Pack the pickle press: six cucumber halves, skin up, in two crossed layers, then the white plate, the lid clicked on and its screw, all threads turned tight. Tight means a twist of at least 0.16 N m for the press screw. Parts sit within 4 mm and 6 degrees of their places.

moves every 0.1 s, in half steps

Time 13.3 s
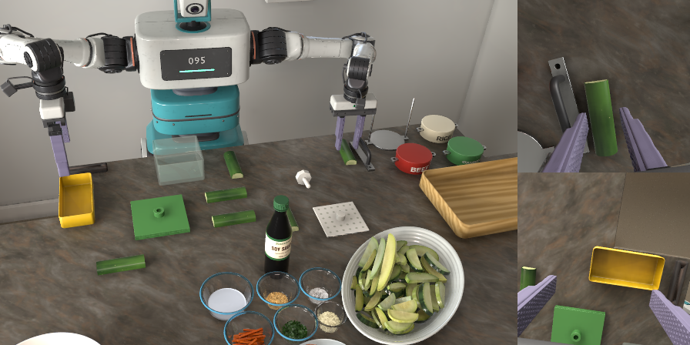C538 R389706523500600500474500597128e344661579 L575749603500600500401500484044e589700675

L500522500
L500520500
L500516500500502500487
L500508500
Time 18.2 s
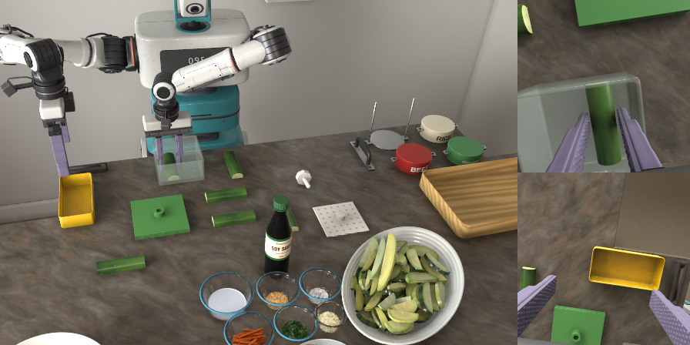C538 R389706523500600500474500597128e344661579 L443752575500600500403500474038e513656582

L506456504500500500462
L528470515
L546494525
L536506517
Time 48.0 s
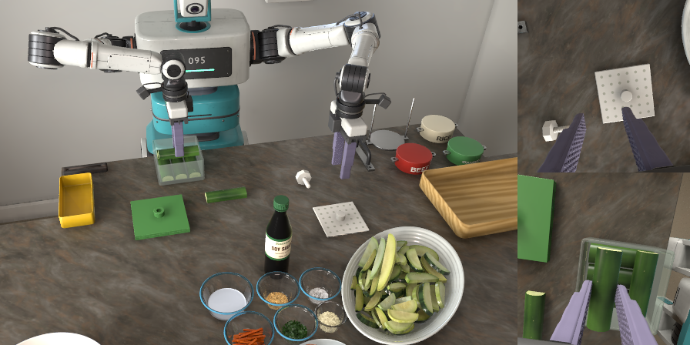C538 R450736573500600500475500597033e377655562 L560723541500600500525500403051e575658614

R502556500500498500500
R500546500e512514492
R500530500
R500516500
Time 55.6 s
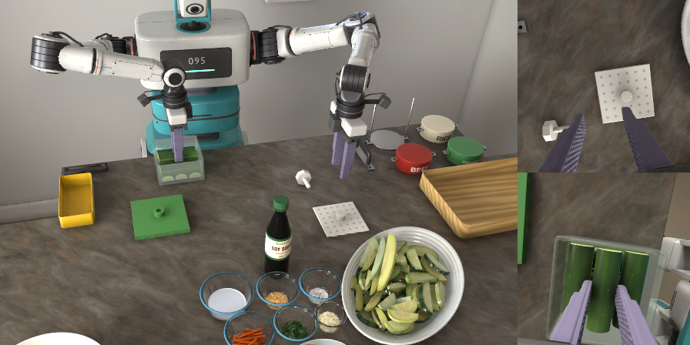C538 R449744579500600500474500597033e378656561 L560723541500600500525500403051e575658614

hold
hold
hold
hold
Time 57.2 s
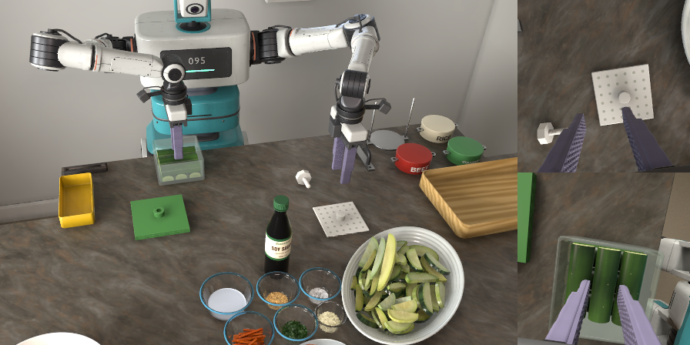C538 R448740579500600500474500597038e377655562 L560728538500600500525500403051e575660612

R451454453502500500512 L507572466
R433458437e415508532 L507574464
R425460427 L505566466
R423462425 L506548476
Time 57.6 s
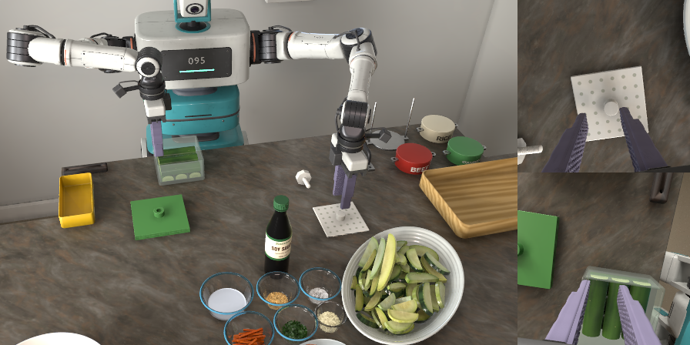C538 R435730566501600501474500597041e359657569 L562743531500600501525501403045e572667604

R421464423 L504530484
R421464423498502502500 L502514492
R421464423
R421466421e468510525 L500500500
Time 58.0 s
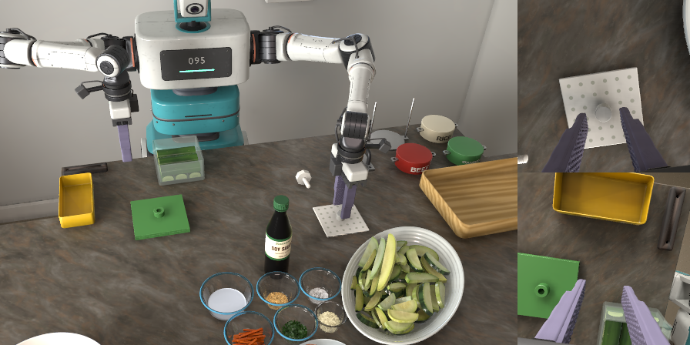C538 R417721549501600501475500597050e347663576 L562748529500600500525500403045e572669602

R421468421e476506520
R421468421e484506512
R421468423e492504506
R429474431e498500502
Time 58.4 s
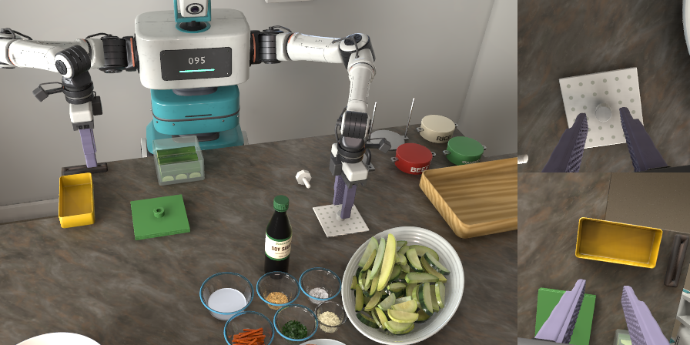C538 R399714533501600501474500597050e342664580 L562748529500600500525500403045e572669602

R443480441
R459486457
R473494472
R488498486
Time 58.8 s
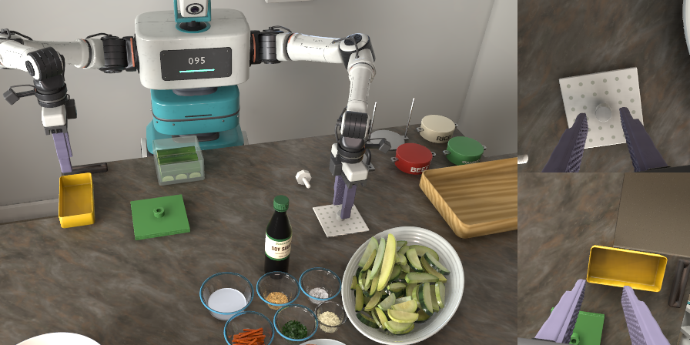C538 R389711523501600500474500597050e343664579 L562748529500600500525500403045e572669602

hold
hold
hold
L500518500500498500496
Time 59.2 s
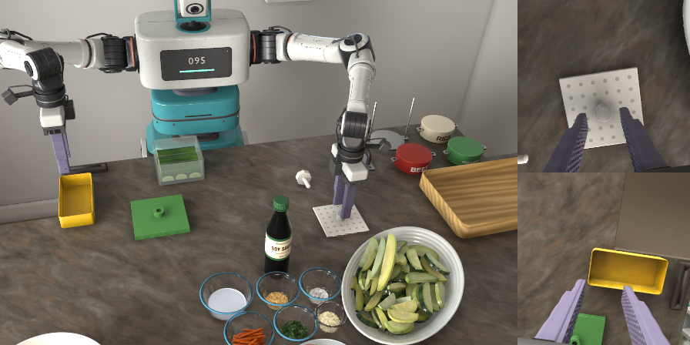C538 R388711523500600500475500597050e343664579 L562748529500600500525500403045e572669602

L500532500
L502532502
L502522502500500500460
L500510500500500500460
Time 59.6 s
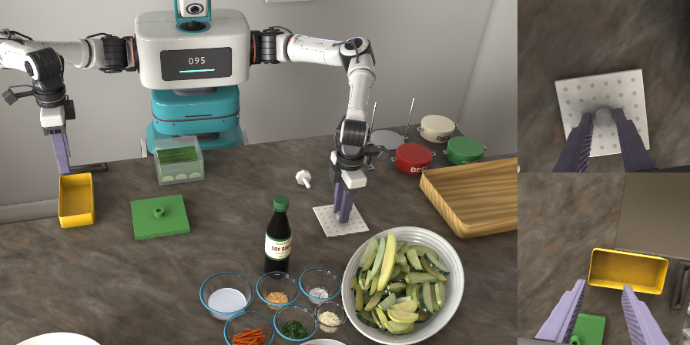C538 R388711523500600500475500597050e343664579 L562754529500600500526500403023e572672602

hold
R500500498
L500498500
L496480502e498484504
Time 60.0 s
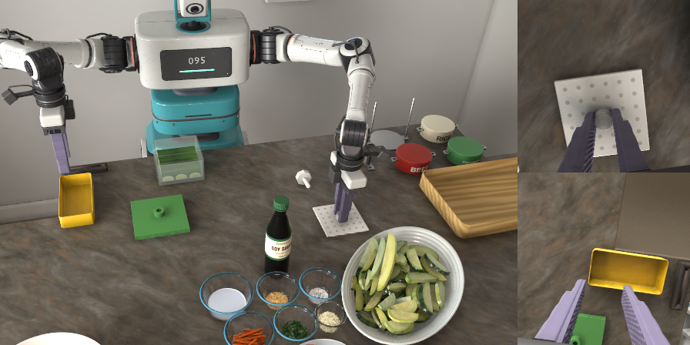C538 R388711522500600500475500597050e343664579 L562754529500600500526500403023e572672602

L486456504e496472508
L458442515
L430440525
L409448534
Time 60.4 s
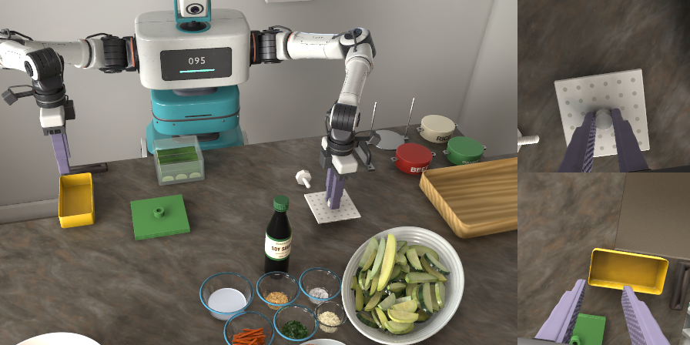C538 R388711522500600500475500597050e343664579 L554743532501600500526500403023e572665605

L395460538
L387470542e484468500
L385474542e476466494
L385480542e472466491
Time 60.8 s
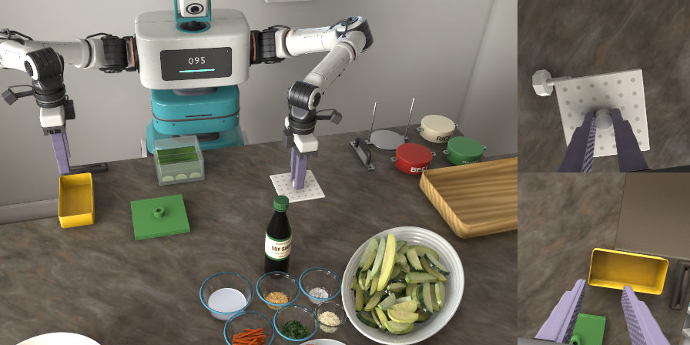C538 R388711522500600500475500597050e343664579 L529735542501600500526499403023e568657605

L383484542e466470485
L383486544e460472479
L383488544e454472477
L383492542e446474473
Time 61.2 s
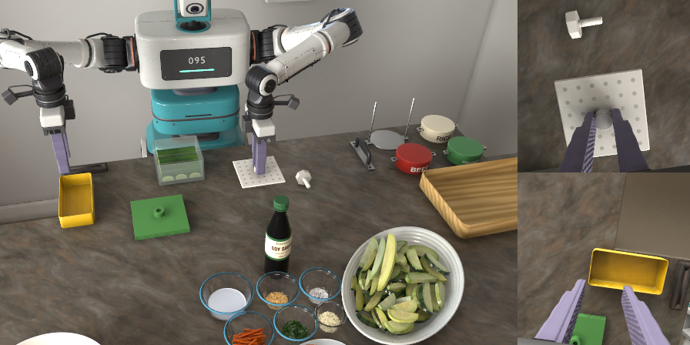C538 R388711522500600500475500597050e343664579 L503732552501600500526499403023e558650600

L385494542e438474473
L383494542500502502500e432476473
L383496544e426478473
L383498544e418482475
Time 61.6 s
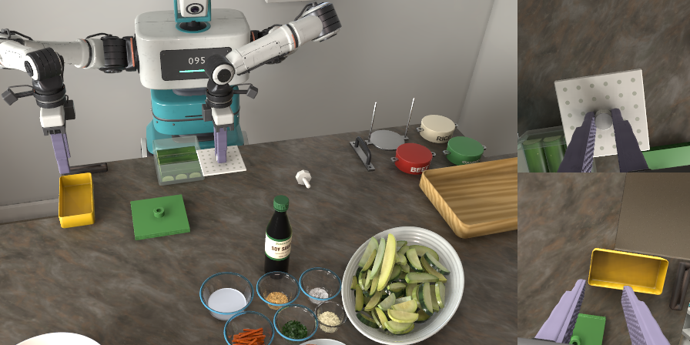C538 R388711522500600500475500597050e343664579 L481731561501600500525500403023e542644594

L387500542e414486478
L399504536e422492483
L417504530e434496489
L442504521e452498493
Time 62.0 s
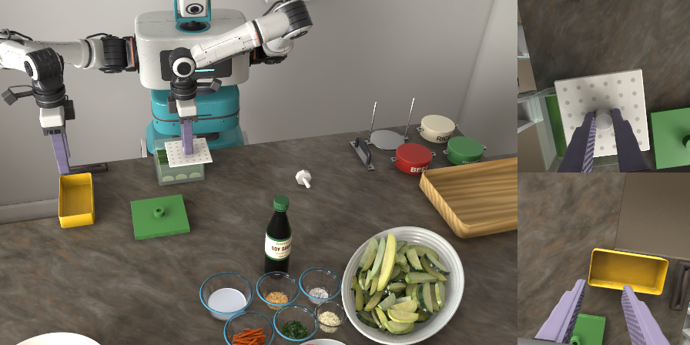C538 R388711522500600500475500597050e343664579 L455732571501600500525500403023e524642591

L462504513
L482504506
hold
hold
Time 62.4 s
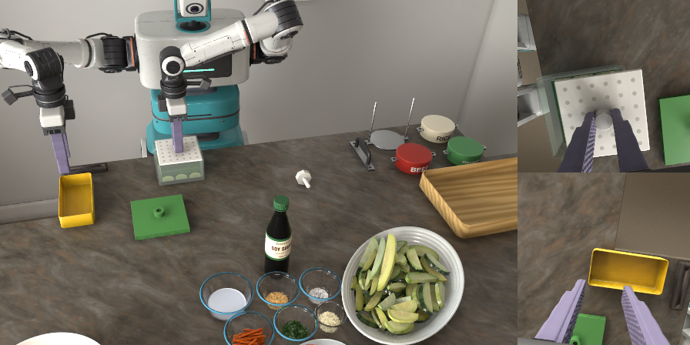C538 R388711522500600500475500597050e343664579 L450733573500600500525500403023e519642590

hold
hold
L492504524
L487512544500498500500
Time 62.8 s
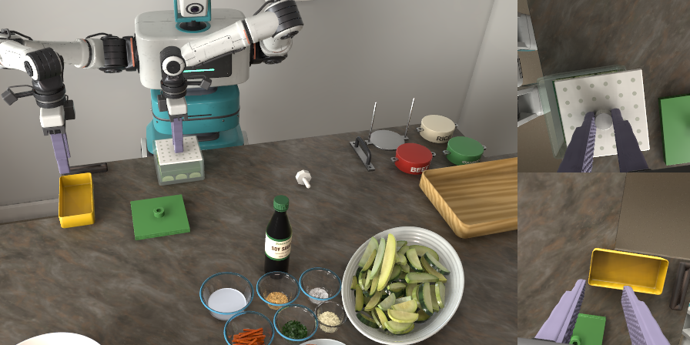C538 R388711522500600500475500597050e343664579 L450733573500600500525500403023e519642590

L491520532
L498526510
L500532500
L500534500
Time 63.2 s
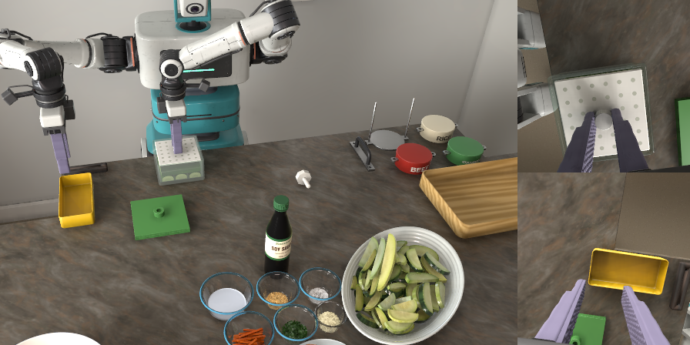C538 R388711522500600500475500597050e343664579 L448739579500600500526500403023e517643590

L500526500
L500516500500500500513
hold
hold
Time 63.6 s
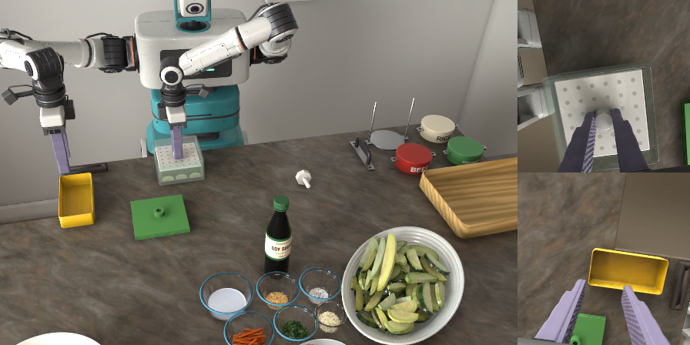C538 R388711522500600500475500597050e343664579 L448742579500600500526500403028e516644589

hold
hold
hold
hold
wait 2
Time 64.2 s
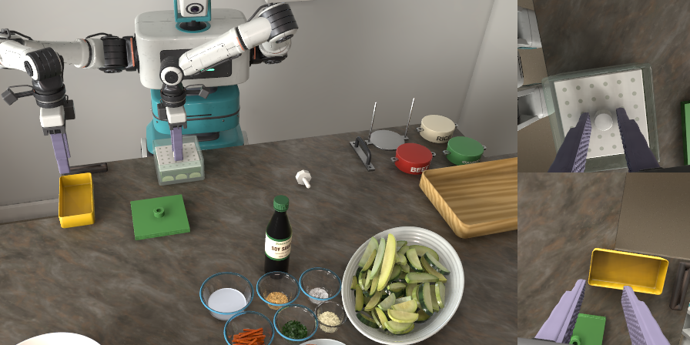C538 R388711522500600500475500597050e343664579 L448743579500600500526500403036e516644589

hold
hold
hold
hold
hold
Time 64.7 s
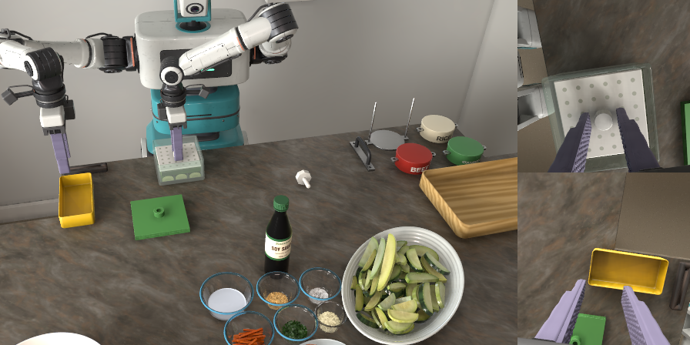C538 R388711522500600500475500597050e343664579 L448743579500600500526500403036e516644589

hold
hold
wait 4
R502502500500500500497 L502496500
R518512502 L504478500
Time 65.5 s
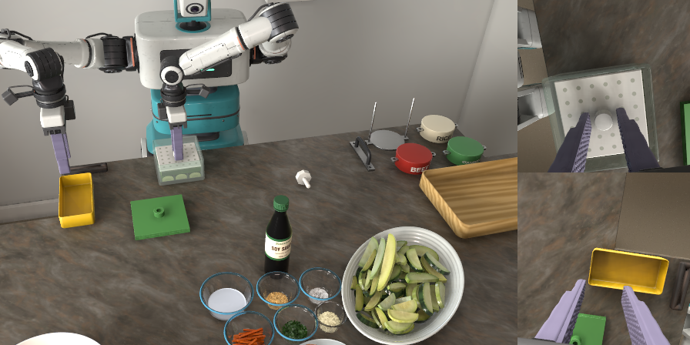C538 R389711522500600500475500597049e343664579 L449742579500600500526500403036e516644589

R538524503 L512460500500502500500
R556536505 L546462495500516500500
R572544505 L582472491500532500514e586496516
R584552504 L606478486500546500500e606506522
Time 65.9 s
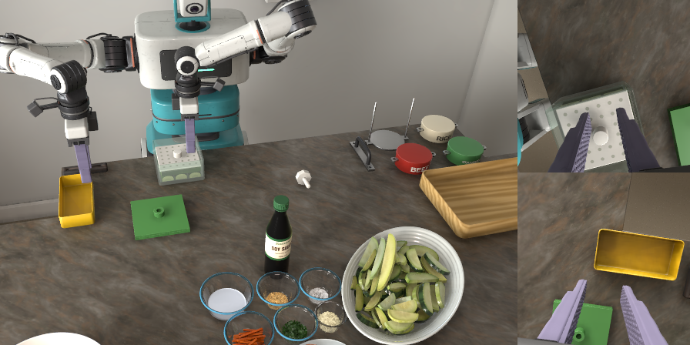C538 R403720523500600500475500597047e347665575 L461734577500600499509499400037e528642592

R590558506 L616480486500556500500e617520528
R592560506 L618482488502560500500e617528534
R592558506 L620482488502560498500
R590558506 L620482486500560498500
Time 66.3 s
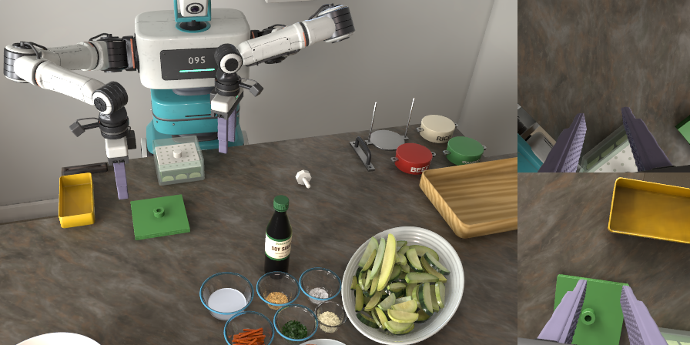C538 R421732524499600500475500597047e358666566 L484730574499600500470500405050e554648599

R588558506 L620484486500562498500
R578552505e559508471 L620484486500562498500e581538563
R566542505 L622486486500560498500e569536565
R546528503 L620484486500560498500
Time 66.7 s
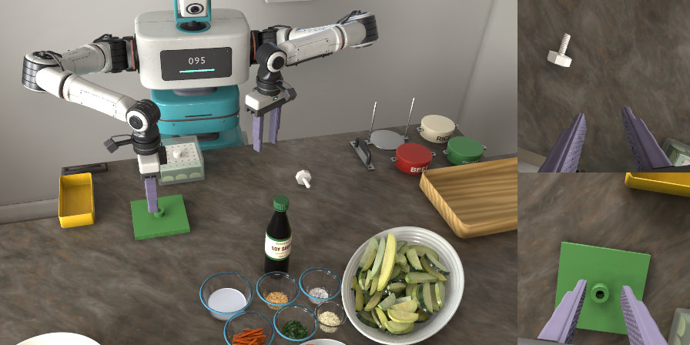C538 R439744525499600500475500597047e372668559 L514726570499600500426499433050e574657613

R530520501 L618486486500560496500
R514510502 L604488488500556496500
L588490488500548498500
L564494491500538498500
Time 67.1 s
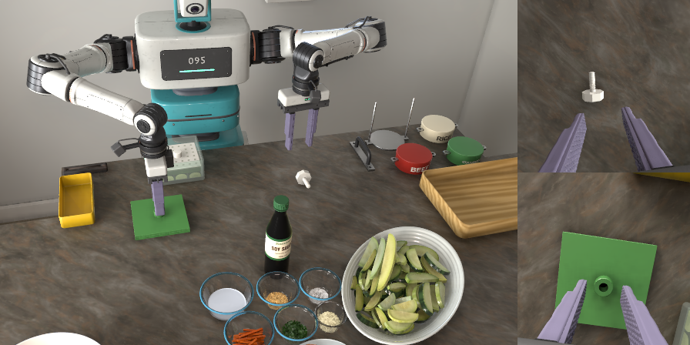C538 R442746526500600500475500597047e375669557 L534724568499600500407499464050e584666624

L540496495500526498500
L518498496500512498500e502496508
L506500498
hold
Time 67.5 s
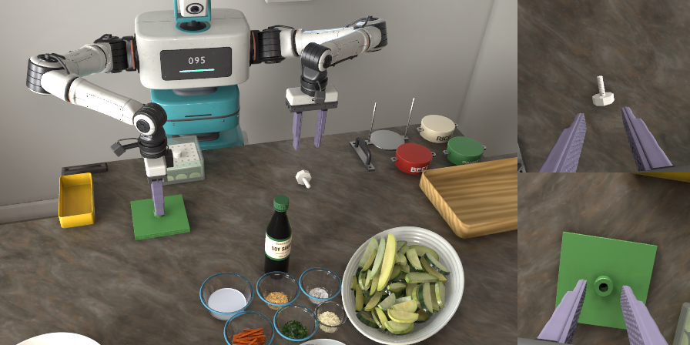C538 R442746526500600500475500597047e375669557 L539723567500600500403500476050e585666626

hold
R500518498500500500497
R500532498
R500530500
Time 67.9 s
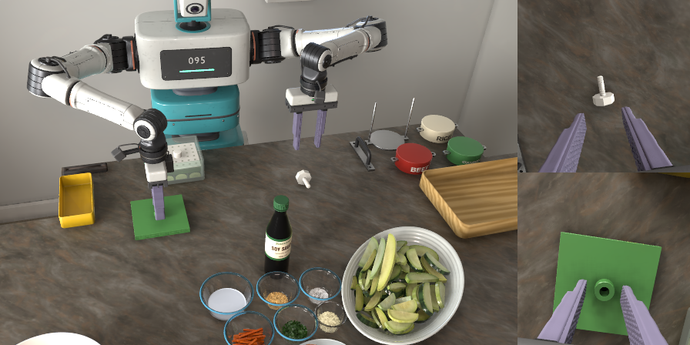C538 R442750525500600500475500597047e375671557 L539723567500600500403500475050e585666626

R500520500
R500510500
R500502500500500500460
R500500500500500500460
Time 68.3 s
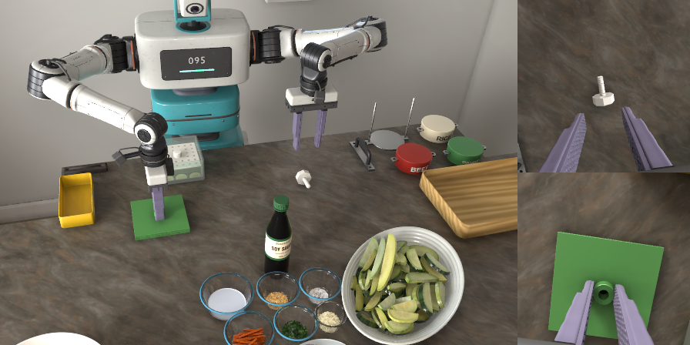C538 R442752525500600500475500597027e375672556 L539723567500600500403500475050e585666626

R500500500500500500473
hold
R500496500
R500476502
R500450506
R504430524
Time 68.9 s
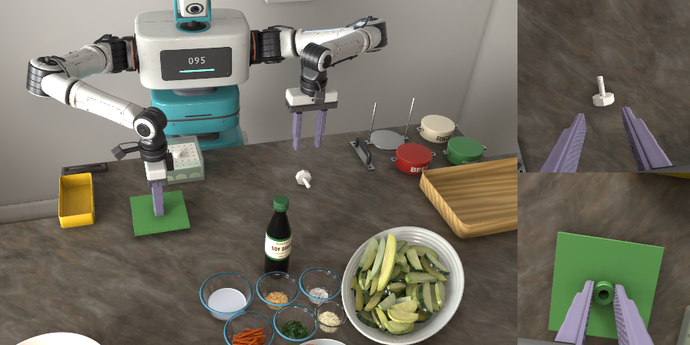C538 R442747526500600500475500597027e374670557 L539723567500600500403500475050e585666626

R509418546
R513424574
R518440598e494454520
R520460612
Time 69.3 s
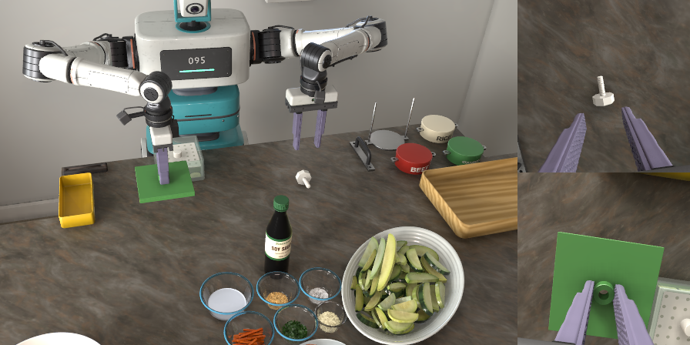C538 R445731541500600499475501597027e373660561 L539723567500600500403500475050e585666626

R522478616
R520494606
R518502590
R513506564
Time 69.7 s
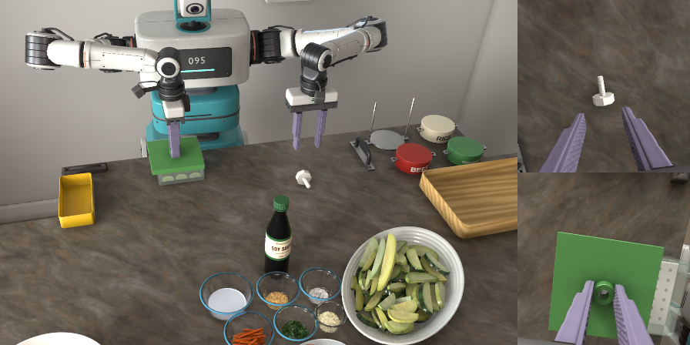C538 R450728564500600499475501597027e375655563 L539723567500600500403500475050e585666626

R509506540e512488504
R504504520
hold
hold
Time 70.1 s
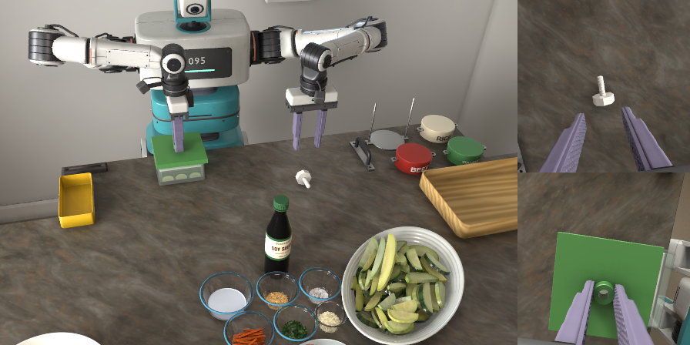C538 R451729570500600500475500597027e377653563 L539723567500600500403500475050e585666626

hold
R498500522496500502500
R493502542492500504500
R491502548490500504500
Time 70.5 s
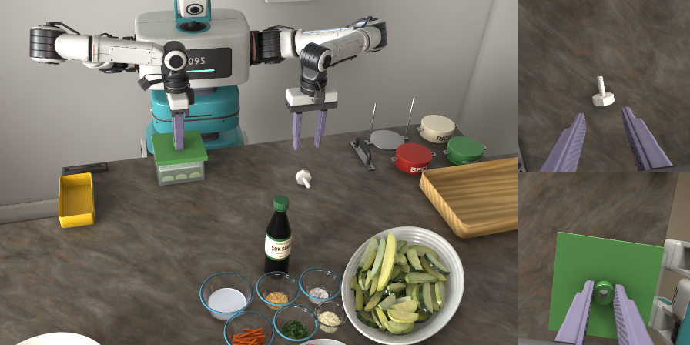C538 R450729574498600497475503597027e378651564 L539723567500600500403500475050e585666626

R493504542492500504500
R496510524
R498516508
R500516500
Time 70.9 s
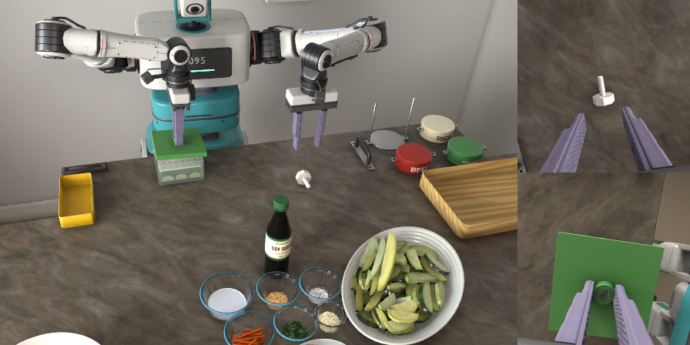C538 R449732580496600493475506597027e381649564 L539723567500600500403500475050e585666626

R500512498
R498506496
R496502494
R496500492
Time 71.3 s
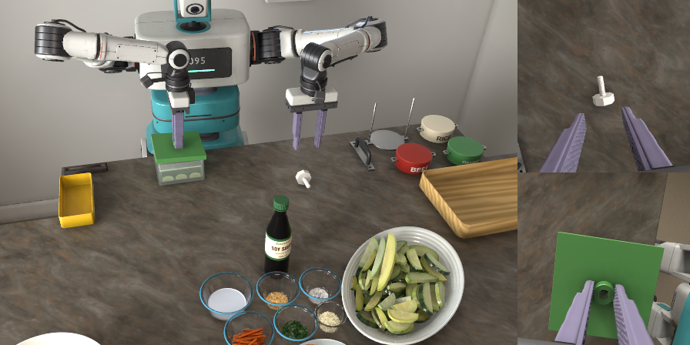C538 R449734579497600494475505597027e381650564 L539723567500600500403500475050e585666626

R496500492
R498502494502500500500
R498504494506500498500
R498506494508500496500
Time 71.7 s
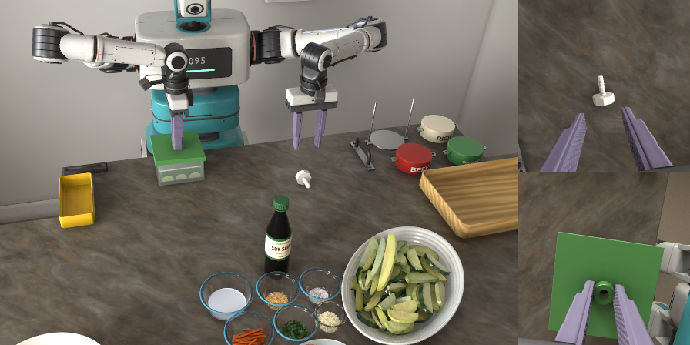C538 R448734579497600496474503597027e379652563 L540723567500600500403500475050e585666626

R498508496508500494500
R500506498
R500502500
hold
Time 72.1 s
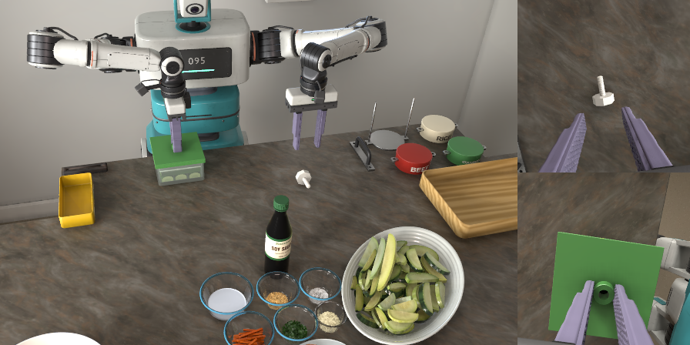C538 R448735578500600500475500597027e376655563 L539723567500600500403500475050e585666626

hold
hold
hold
R500508500
R500514500
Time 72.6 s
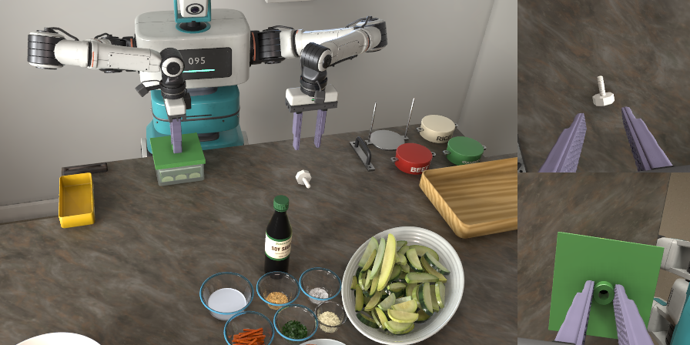C538 R448736578500600500475500597027e376655563 L539723567500600500403500475050e585666626

R500516500
R500524500e506502496
R500528500
R500530500
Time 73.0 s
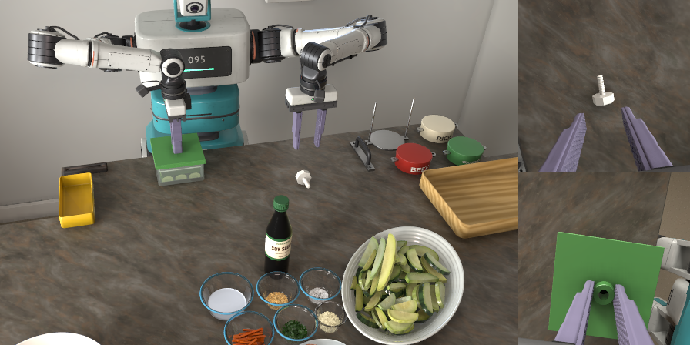C538 R448737578500600500475500597028e376654562 L539723567500600500403500475050e585666626

hold
hold
R500520500
R500510500
R500504500
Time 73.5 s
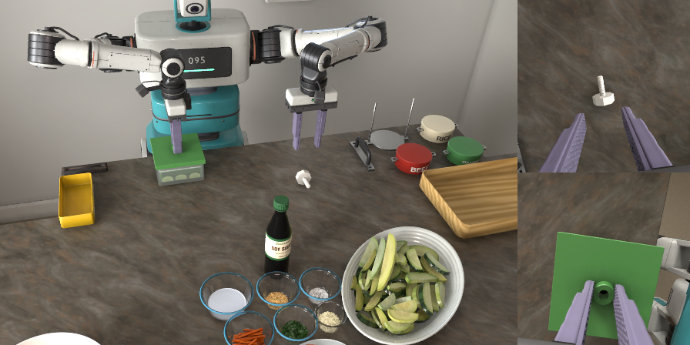C538 R448737578500600500475500597027e376654562 L539724567500600500403500475050e585666626

R500500500500500500515
R500498500
hold
hold
hold
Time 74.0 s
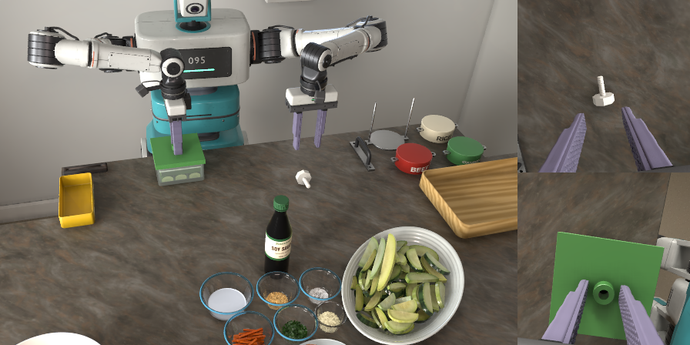C538 R448736579500600500475500597042e376654562 L539723567500600500403500475050e585666626

hold
hold
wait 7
R498480498 L498524504490500498512
R492458496 L498550506482500494500
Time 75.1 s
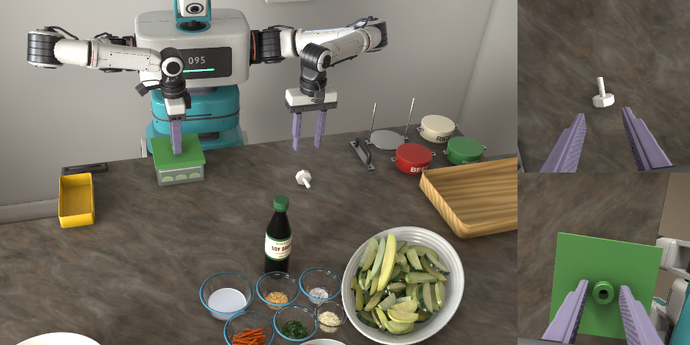C538 R448736578500600500475500597042e376654563 L539724567500600499403500475050e586667627

R466454485 L498570510478500494500
R433462469500500500508 L498578508476500494500
R411466460e403518540 L496562504480500494500
R403466456e401524548 L498540500488502496500
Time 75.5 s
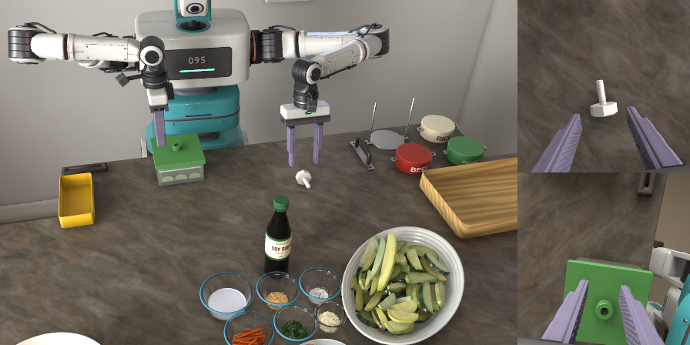C538 R435725572501600500475500597050e360655570 L539741569505598481403500475062e589675634

R399468454e409532552 L500520498494502498500
R399470452e419538551 L500506500498500500500
R399470452e431536551 L500500500
R397472452
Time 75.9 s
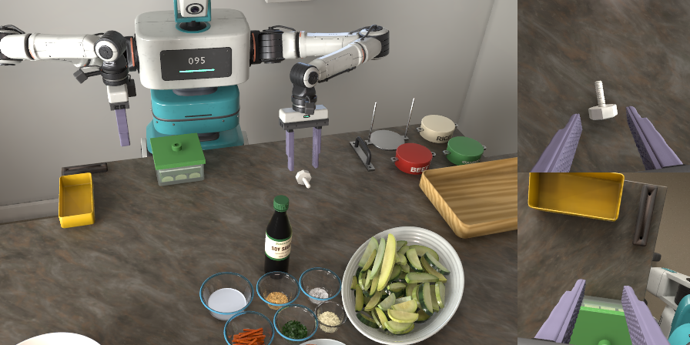C538 R413718563501600500475500597050e340664582 L539743569505597478403500476062e590676635

R397472452
R401474454
R411478458
R425484465
